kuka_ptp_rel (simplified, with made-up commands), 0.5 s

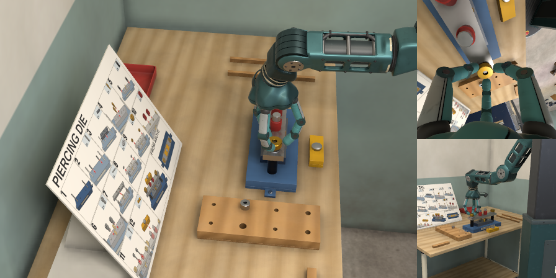R joints -38 28 62 -25 -73 -121, 465 265 918, -17 5 -98, -94 29 18, 31, tips 0 -25 152, 20 12 152, -20 11 151. Torso joints 845. Base. Camera -131 1168 1849, 49 -57 -66, -75 -66 0

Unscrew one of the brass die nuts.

PTP_REL {A1 0.27, A2 7.47, A3 -13.25, A4 2.45, A5 -25.16, A6 59.25}
GRIP(47.3)
SET_thumb({thumb_x 0.0, thumb_y -9.6, thumb_z 1.3})
SET_index({index_x 4.9, index_y 2.7, index_z 0.5})
SET_middle({middle_x -5.9, middle_y 3.4, middle_z 1.1})
